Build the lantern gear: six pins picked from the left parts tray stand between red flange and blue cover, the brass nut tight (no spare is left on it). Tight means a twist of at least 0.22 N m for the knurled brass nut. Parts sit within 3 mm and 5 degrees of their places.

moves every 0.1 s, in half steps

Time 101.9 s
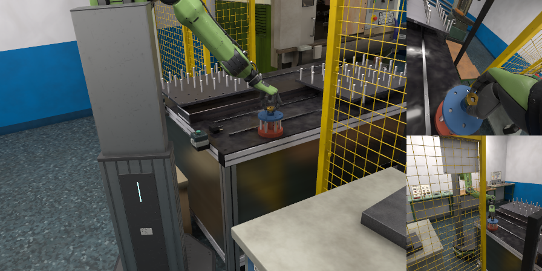C525 R567652640507600498589493456028t515525624i524569625m506568625r490541557e523580581

R497502501496604495500t501508498i499496499m500498499r500501498
R497504501494596494500t501508498r500501499
R499504502492582495500t502512497i499493499m500495499r500501499
R500502500492566497500t502518495i498489498m500491498r500501500
R498500499493550500500t503526492i497485496m500487496
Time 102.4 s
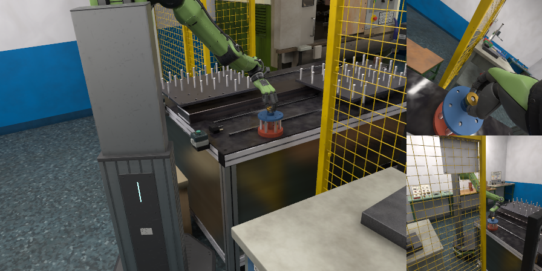C525 R567653641506599487535486407028t515526624i524570626m506569625r490543556e518578613

R499500497496530502500
Rt503523493i498485496
Rt502521494i498486496m499489496
Rt502519494i498487496m499490496
Rt501514497i499491498m500493498
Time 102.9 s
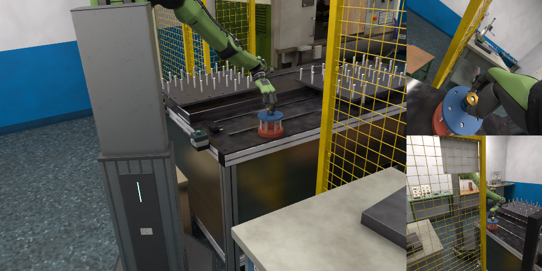C525 R567652641504599486527486405028t515526624i524570625m506568625r490543556e518574621

Rt500505499i500497499m500498499
R498502496500492500500t500499500i500501500m501501500
R498502496501474498500t500498500i500502500m500502500
R499500494506458499500t500497500i500503500m500503500
R502500494509438501500
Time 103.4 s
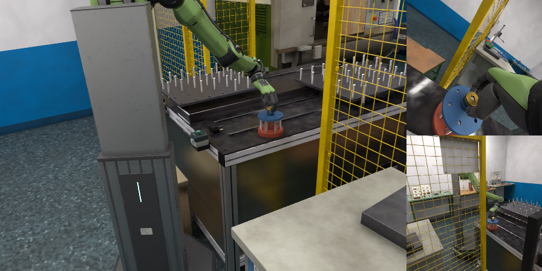C525 R567653640507599489546487412034t515523624i525573626m506571625r490543556e518579611

R504498493508420505500i500501500
R502500494505406508500
R502500497502398508500
R500500500501390506500
R502500501501386503500t499501500
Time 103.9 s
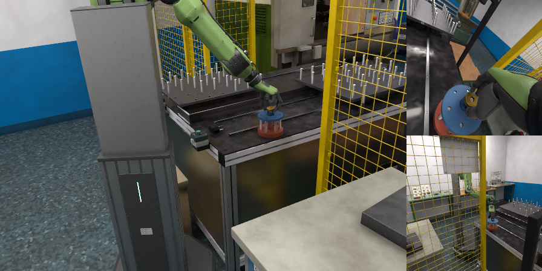C525 R567652639507600498598493481036t515522624i525574626m506572625r490543556e524580580

R502502501500386500500i499499500r500500501
R502502501501386498500r500498505
R502500501502384497500t500499500r500499505
R502500501503384495500i500499500r500499505
R501498498505392492500r500499505
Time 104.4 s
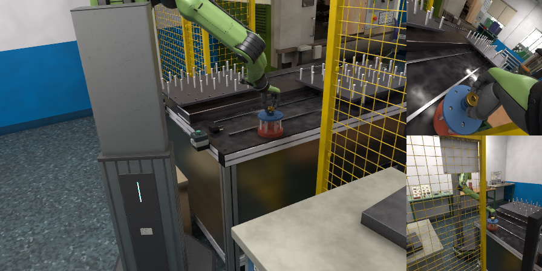C525 R567653640508599506567490574036t515522624i524573626m506572625r490541562e535564561

R501498498505412489500
R503498499505438489500
R502498501504468493500
hold
Rr500500501
